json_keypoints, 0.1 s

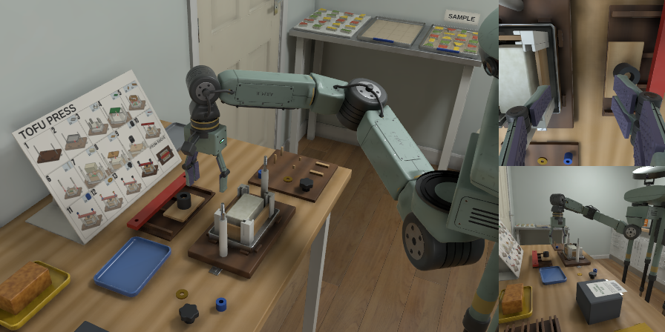R 757 -51 126, -1 0 -100, 100 -1 -1, 71. Base. Camera 235 795 802, 37 -76 -54, -89 -45 1
{"arm": {"points": [758.6, -51.1, 245.7, 711.5, -50.7, 126.3, 802.9, -51.2, 125.2]}, "base": [0.0, 0.0, 0.000]}

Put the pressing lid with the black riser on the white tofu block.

{"arm": {"points": [803.7, -50.4, 229.6, 757.7, -50.5, 109.7, 849.2, -51.1, 109.5]}, "base": [0.2, 0.2, 0.000]}
